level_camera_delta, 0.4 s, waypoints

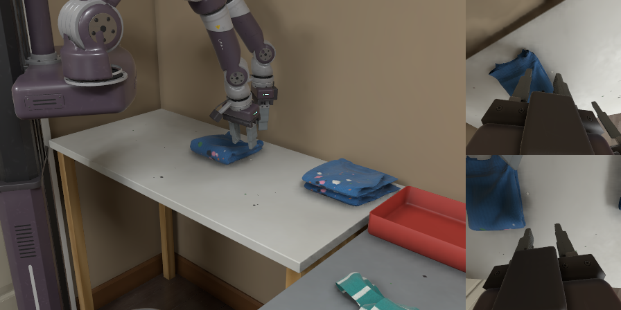R 32 521 1361, 11 96 26, 80 7 -59, 46. L 86 517 1502, -2 100 2, 19 2 -98, 46. Base. Camera 624, 0 38 92, 100 0 0

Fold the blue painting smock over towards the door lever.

R466517558509512497500 L490521516507448503500 B500500500
